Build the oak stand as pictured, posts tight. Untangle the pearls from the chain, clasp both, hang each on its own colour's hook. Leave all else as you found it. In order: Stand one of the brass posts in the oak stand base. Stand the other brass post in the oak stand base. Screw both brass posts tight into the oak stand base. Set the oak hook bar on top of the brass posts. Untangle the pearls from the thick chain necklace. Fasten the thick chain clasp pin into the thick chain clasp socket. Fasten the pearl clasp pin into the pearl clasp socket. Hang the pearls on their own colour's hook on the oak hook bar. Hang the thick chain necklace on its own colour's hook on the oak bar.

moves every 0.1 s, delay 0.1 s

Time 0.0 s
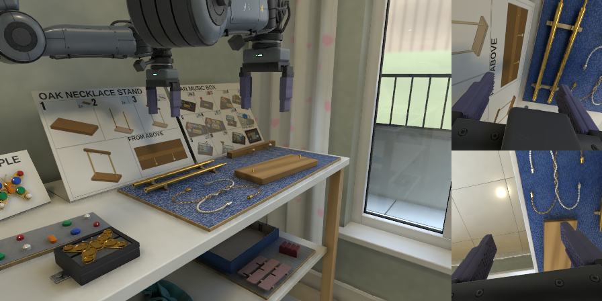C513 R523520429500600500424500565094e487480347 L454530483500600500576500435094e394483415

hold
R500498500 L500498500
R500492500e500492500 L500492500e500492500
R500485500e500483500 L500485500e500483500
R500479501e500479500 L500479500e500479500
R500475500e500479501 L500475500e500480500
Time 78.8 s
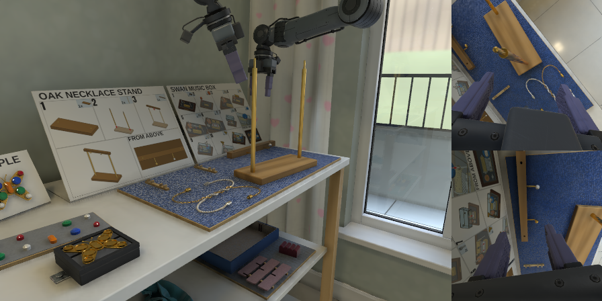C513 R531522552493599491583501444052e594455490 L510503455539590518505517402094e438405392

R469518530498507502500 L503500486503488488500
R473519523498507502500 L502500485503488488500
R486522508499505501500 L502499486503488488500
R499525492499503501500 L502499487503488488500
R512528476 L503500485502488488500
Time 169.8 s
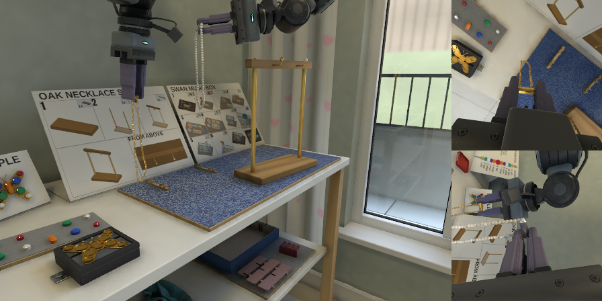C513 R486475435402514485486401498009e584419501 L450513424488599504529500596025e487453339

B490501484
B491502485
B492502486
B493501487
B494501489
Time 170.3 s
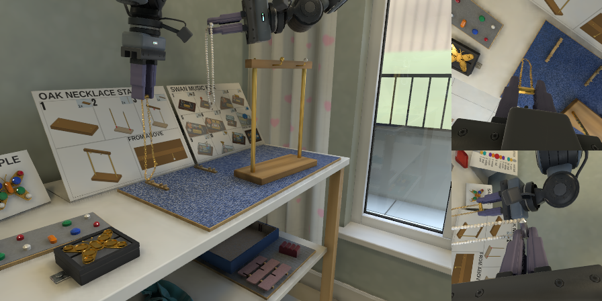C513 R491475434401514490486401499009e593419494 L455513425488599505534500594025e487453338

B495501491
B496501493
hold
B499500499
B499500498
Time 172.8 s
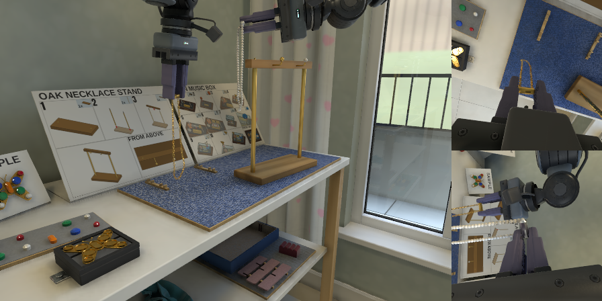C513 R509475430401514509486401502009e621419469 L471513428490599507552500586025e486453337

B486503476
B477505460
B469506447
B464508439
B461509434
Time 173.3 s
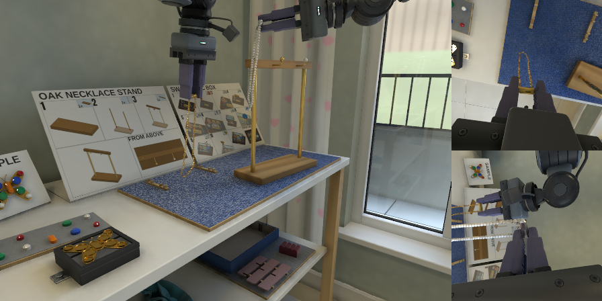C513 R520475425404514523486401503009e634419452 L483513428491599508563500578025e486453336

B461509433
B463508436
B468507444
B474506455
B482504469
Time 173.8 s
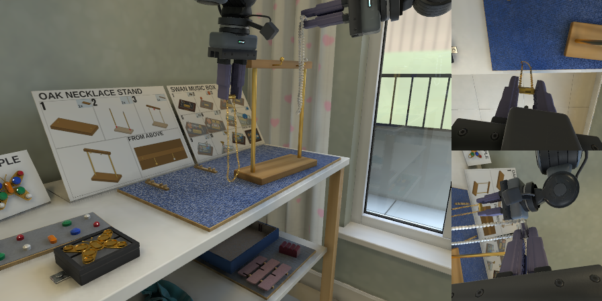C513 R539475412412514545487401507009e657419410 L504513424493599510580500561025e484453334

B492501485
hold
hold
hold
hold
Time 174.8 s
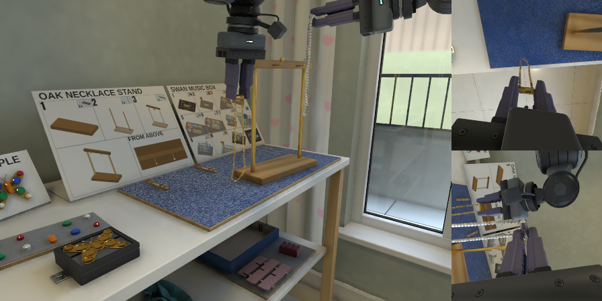C513 R542475409414514549488401507009e660419400 L507513423493599510582500557025e484453334

hold
hold
hold
hold
hold
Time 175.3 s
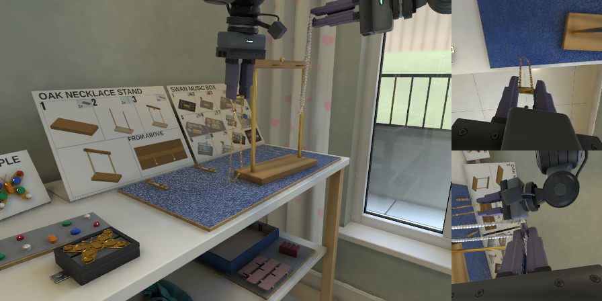C513 R542475409414514549488401507009e660419399 L507513423493599510582500557025e484453334

hold
hold
hold
hold
hold
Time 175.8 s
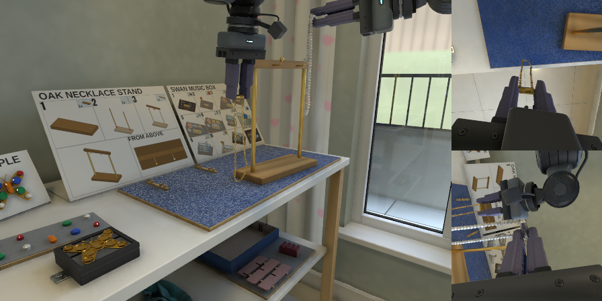C513 R542475409414514549488401507009e660419399 L507513423493599510582500557025e484453334

hold
hold
hold
hold
hold
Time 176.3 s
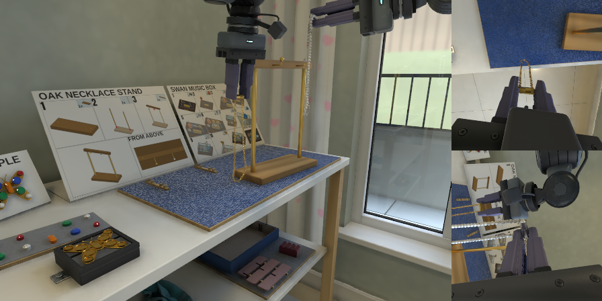C513 R542475409414514549488401507009e660419399 L507513423493599510582500557025e484453334

hold
hold
hold
hold
R502501508499501498500
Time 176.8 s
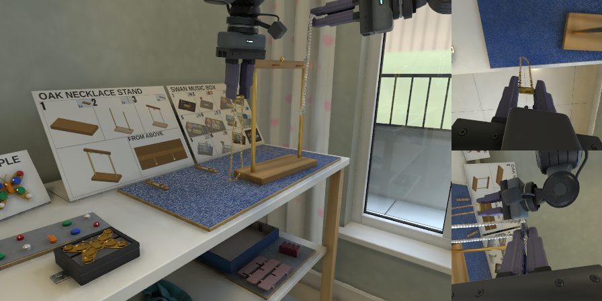C513 R542475409414514549488401507009e660419399 L507513423493599510582500557025e484453334

R505502517497501496500e506499514
R510503529495502493500e510498525
R513504539494503490500e512495529
R515505545493504489500e512495536
R517506548492504489500e511493538
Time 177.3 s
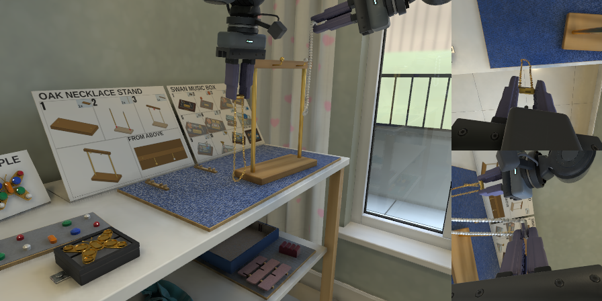C513 R547476424418529550476404516009e664417409 L507513423493599510582500557025e483453334

R517506549492504489500
R517505548492504488500
R517505547492504488500
R517505547492504488500
R517505547492504488500
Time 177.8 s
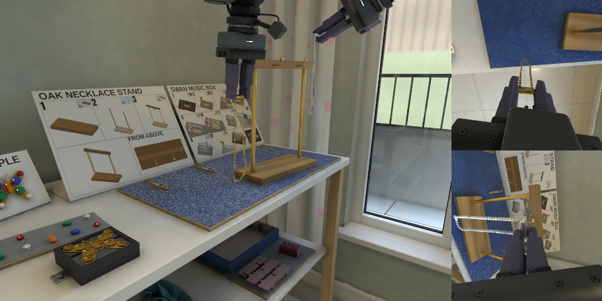C513 R556480451431554549457416533009e670411429 L507513423493599510582500557025e483453334

R517505548492504489500
R517505547492504489500
R515505544492504489500
R509504539494503491500
R503503532496502494500
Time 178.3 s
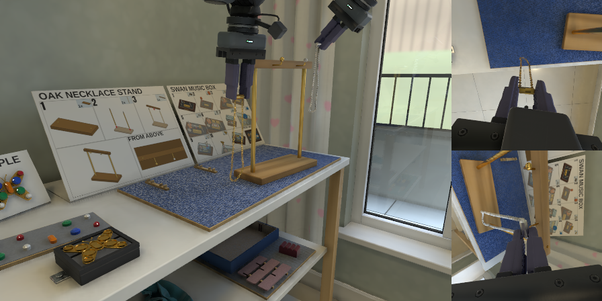C513 R565482476448573544444432548009e670398458 L507513423493599510582500557025e483453334

R496503524498501497500
R490503519499501499500
R487502516
R487502514
R491504513
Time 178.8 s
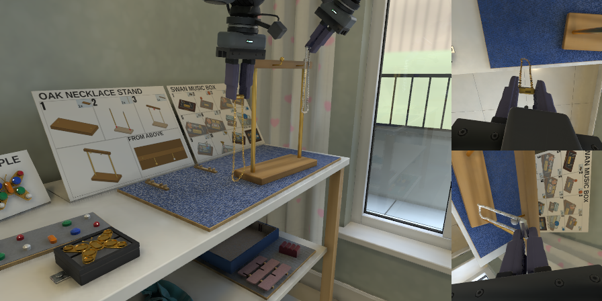C513 R561484489452577543443436551009e666395467 L507513423493599510582500557025e483453334

R495506511
R499508508
R501510505
R501512502
R500512500
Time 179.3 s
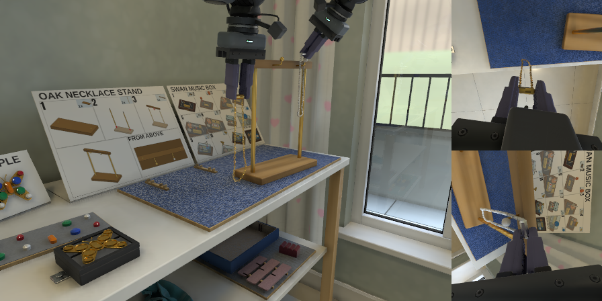C513 R560488493452577542443436551009e665400466 L507513423493599510582500557025e484453334

R500510500
R501506500
R500503500
hold
hold
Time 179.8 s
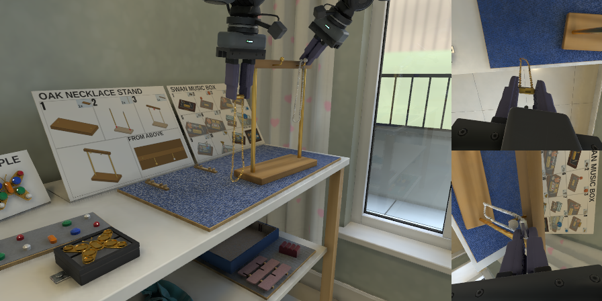C513 R560492493452577542443436551009e664405463 L507513423493599510582500557025e484453334

hold
hold
hold
hold
hold
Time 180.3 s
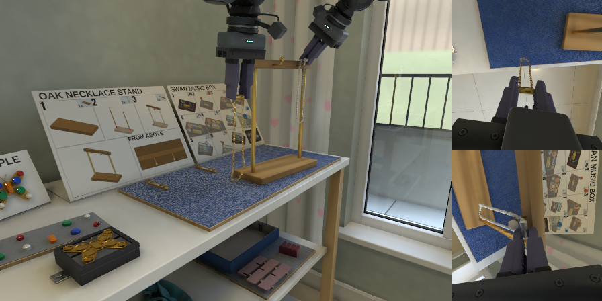C513 R560492493452577542443436551009e664405463 L507513423493599510582500557025e484453334

hold
hold
hold
hold
hold
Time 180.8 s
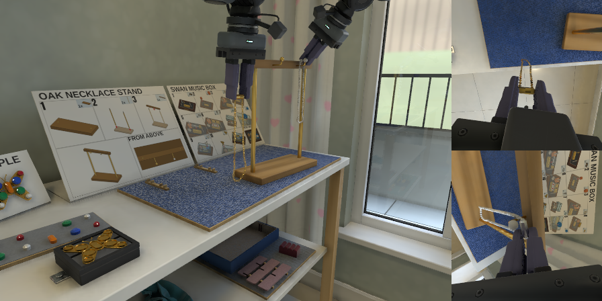C513 R560492493452577542443436551009e664405463 L507513423493599510582500557025e484453334

hold
hold
hold
hold
hold
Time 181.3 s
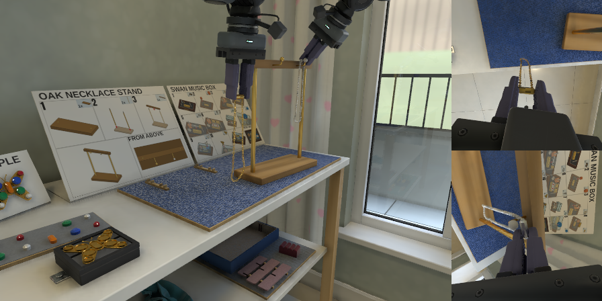C513 R560492493452577542443436551009e664405463 L507513423493599510582500557025e484453334

hold
hold
hold
hold
hold
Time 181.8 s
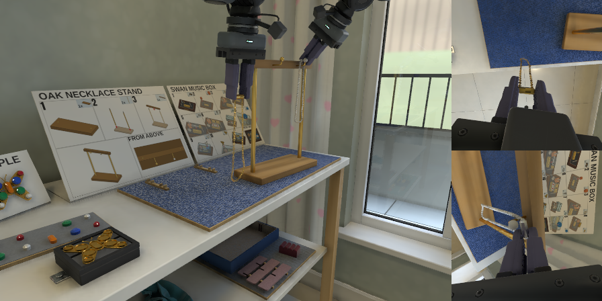C513 R560492493452577542443436551009e664405463 L507513423493599510582500557025e484453334

hold
hold
hold
hold
hold
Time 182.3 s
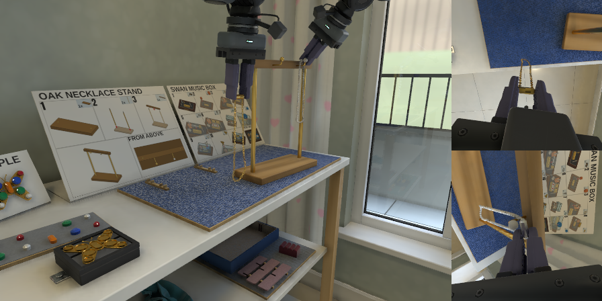C513 R560492493452577542443436551009e664405463 L507513423493599510582500557025e484453334

hold
hold
hold
hold
hold
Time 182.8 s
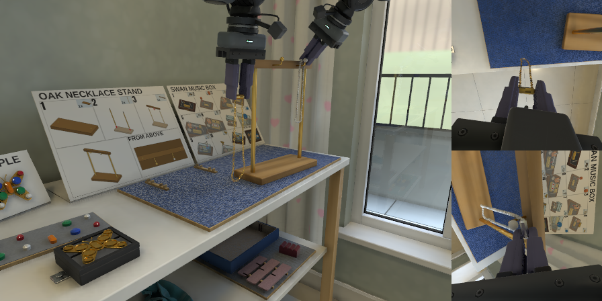C513 R560492493452577542443436551009e664405463 L507513423493599510582500557025e484453334

hold
hold
hold
hold
hold
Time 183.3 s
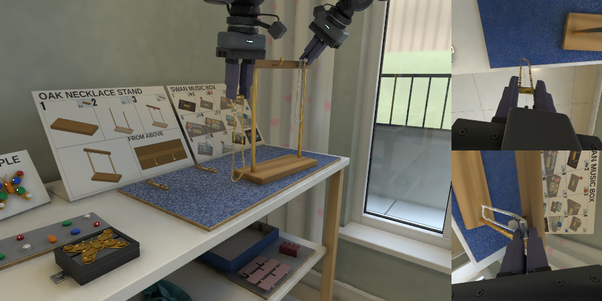C513 R560492493452577542443436551009e664405463 L507513423493599510582500557025e484453334

hold
hold
hold
hold
hold
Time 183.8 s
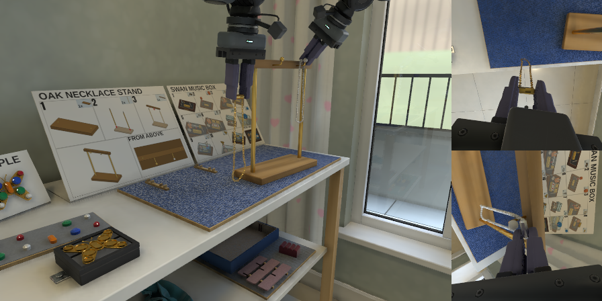C513 R560492493452577542443436551009e664405463 L507513423493599510582500557025e484453334

hold
hold
R500500500500500500510
hold
hold
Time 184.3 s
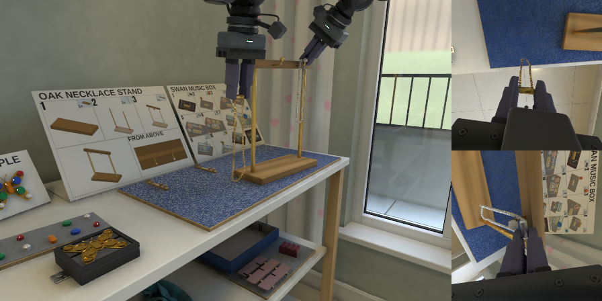C513 R560492493452577542443436551009e664405463 L507513423493599510582500557025e484453334

hold
hold
hold
hold
hold
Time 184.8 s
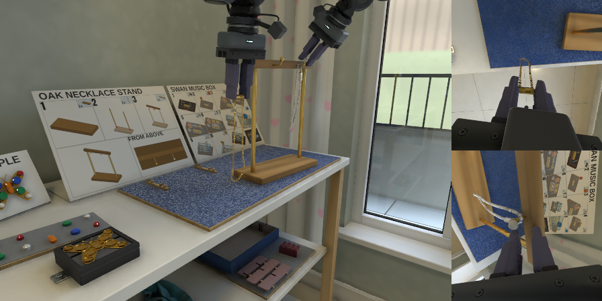C513 R560492493452577542443436551019e664405463 L507513423493599510582500557025e484453334

hold
hold
hold
hold
hold
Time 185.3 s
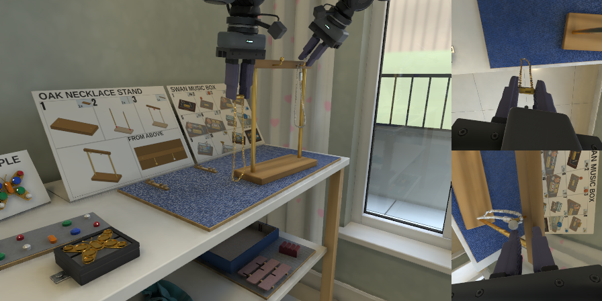C513 R560492493452577542443436551019e664405463 L507513423493599510582500557025e484453334

hold
hold
hold
hold
hold
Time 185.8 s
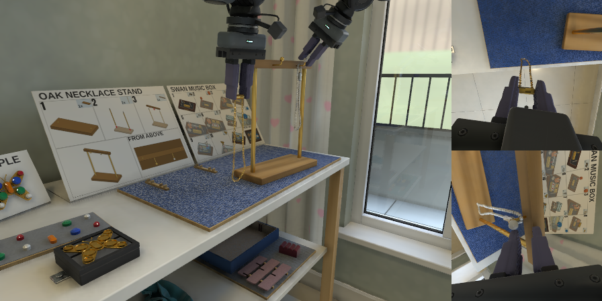C513 R560492493452577542443436551019e664405463 L507513423493599510582500557025e484453334

hold
hold
hold
hold
hold
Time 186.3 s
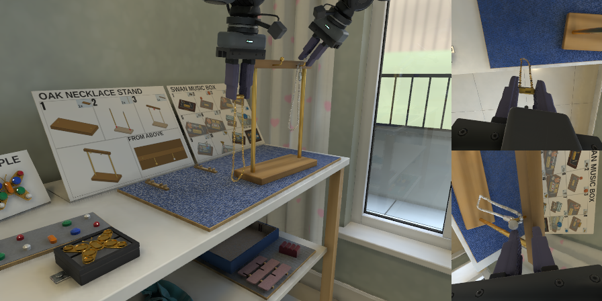C513 R560492493452577542443436551019e664405463 L507513423493599510582500557025e484453334

hold
hold
hold
hold
hold
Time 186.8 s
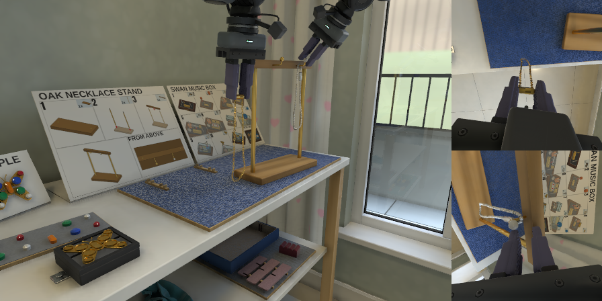C513 R560492493452577542443436551019e664405463 L507513423493599510582500557025e484453334

hold
hold
hold
hold
hold
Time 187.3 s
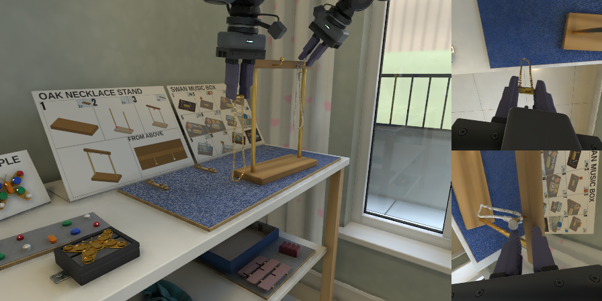C513 R560492493452577542443436551019e664405463 L507513423493599510582500557025e484453334

hold
hold
hold
hold
hold
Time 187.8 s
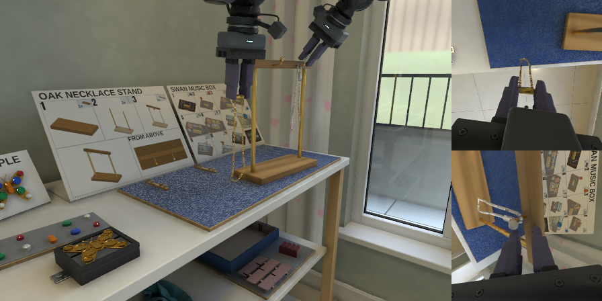C513 R560492493452577542443436551019e664405463 L507513423493599510582500557025e484453334

hold
hold
R502497499 L505498505501499502500
R504494497 L512496512503497504500
R506489495 L522493520505495506500
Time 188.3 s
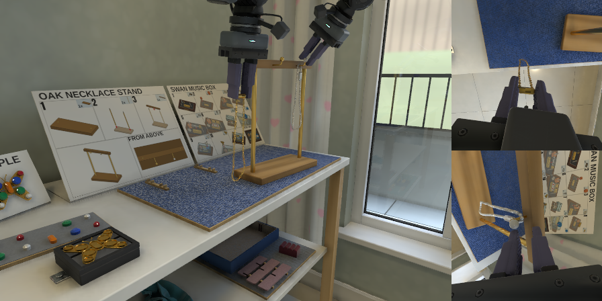C513 R560491493452577542443436551019e664404464 L509513425491599512581501558025e482453335

R509487493 L531491525507494507500
R513488494 L536489529509493509500
R515493496 L535486530510494510500
R520504501 L533481530510497509500
R526514505 L531475530510500508500
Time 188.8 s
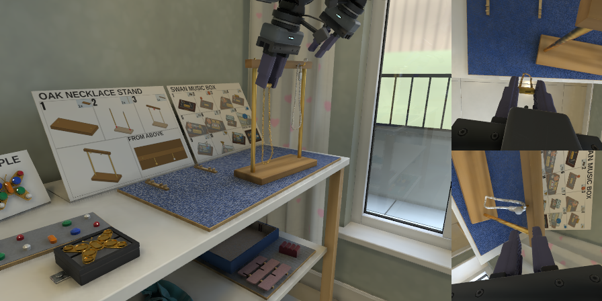C513 R567486490452577542443436551019e666392469 L526506440473593525574503567025e471451365

R529521508 L528469530511503508500
R527523510 L525465530512505508500
R521519508 L523465529511506507500
R514512505 L519469528510505507500
R507506502 L510478525508504505500
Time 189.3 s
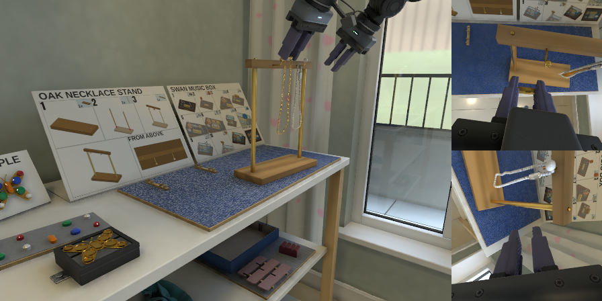C513 R580497494452577542443436551019e666387471 L540488456462580546578500563025e478443391

L501487521505503503500
L493495517
L488501516
L486504515
L487505513
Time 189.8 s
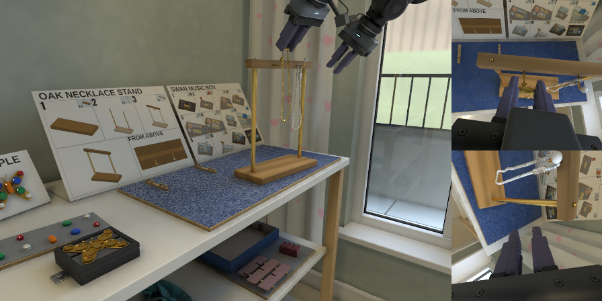C513 R581498495452577542443436551019e666387471 L538484467461575553580500560025e479438400

L491507509
L494510506
L498512503
L500513501
L500510500
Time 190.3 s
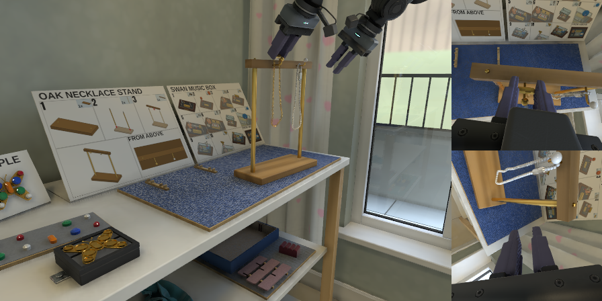C513 R581498495452577542443436551019e666387471 L535490471461575553580500560025e477437401

L500506500
hold
hold
L500500500
hold
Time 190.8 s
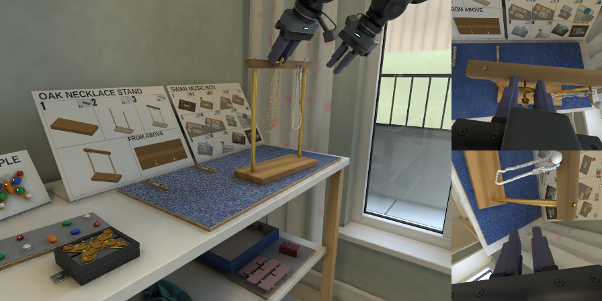C513 R581498495452577542443436551019e666387471 L535492471461575553580500560025e477437401

hold
hold
L499500500
hold
hold
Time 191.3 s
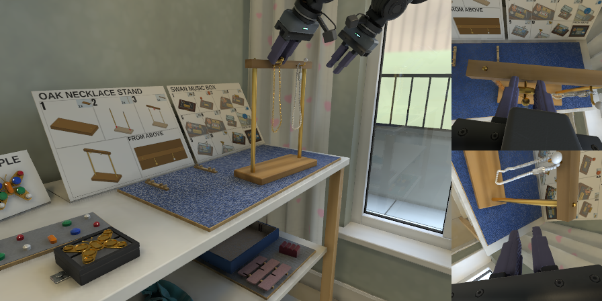C513 R581498495452577542443436551019e666387471 L534492471461575553580500560025e477437401

hold
hold
hold
hold
hold
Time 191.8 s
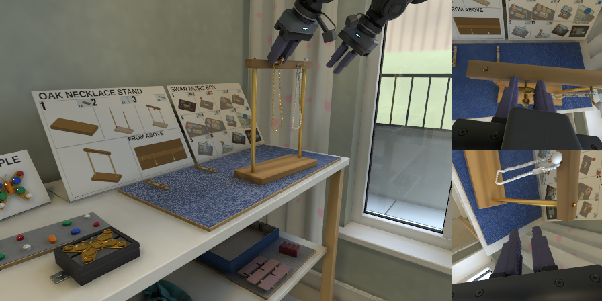C513 R581498495452577542443436551019e666387471 L534492471461575553580500560025e477437401

hold
hold
hold
hold
hold
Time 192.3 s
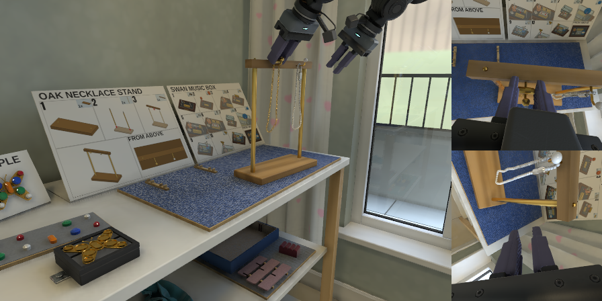C513 R581498495452577542443436551019e666387471 L534492471461575553580500560025e477437401

hold
hold
hold
hold
hold
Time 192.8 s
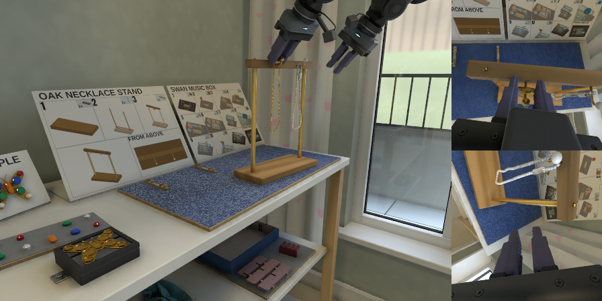C513 R581498495452577542443436551019e666387471 L534492471461575553580500560025e477437401

hold
hold
hold
hold
hold
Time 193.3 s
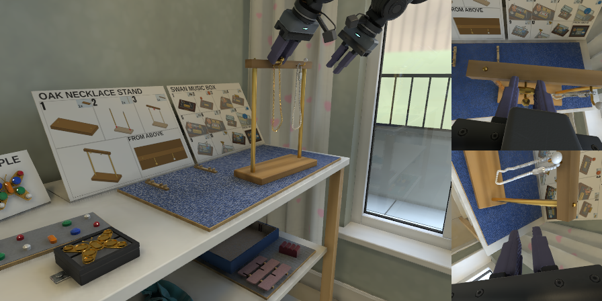C513 R581498495452577542443436551019e666387471 L534492471461575553580500560025e477437401

hold
hold
hold
hold
hold
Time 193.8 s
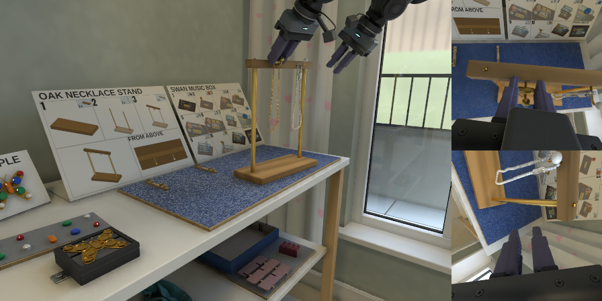C513 R581498495452577542443436551019e666387471 L534492471461575553580500560025e477437401

hold
hold
hold
hold
hold
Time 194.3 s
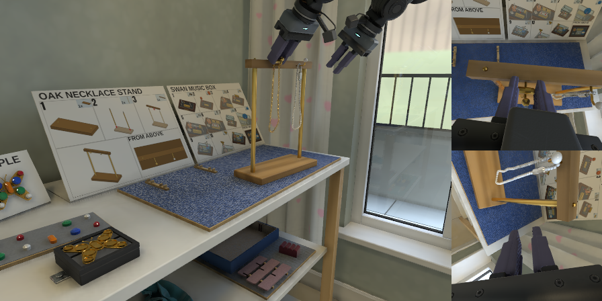C513 R581498495452577542443436551019e666387471 L534492471461575553580500560025e477437401

hold
hold
hold
hold
hold
